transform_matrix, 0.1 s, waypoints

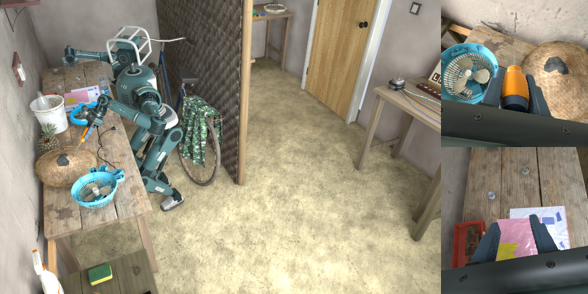R 290 -714 265, 0 -69 -72, -100 1 0, 45. L 442 334 315, 70 12 -70, 5 -99 -12, 30. Base. Camera 590 1921 1349, -41 -67 -62, -85 53 -1
right matrix: -0.005 -1.000 -0.003 0.290 -0.721 0.006 -0.693 -0.714 0.693 -0.001 -0.721 0.265; gripper: 0.045
left matrix: 0.708 0.050 0.705 0.442 -0.053 -0.991 0.124 0.334 0.705 -0.125 -0.698 0.315; gripper: 0.030
base: 0.000 0.000 0.000

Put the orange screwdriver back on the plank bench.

right matrix: -0.031 -0.999 -0.028 0.225 -0.720 0.042 -0.693 -0.722 0.694 -0.002 -0.720 0.307
left matrix: 0.717 0.044 0.696 0.441 -0.055 -0.991 0.120 0.334 0.695 -0.124 -0.708 0.315; gripper: 0.000
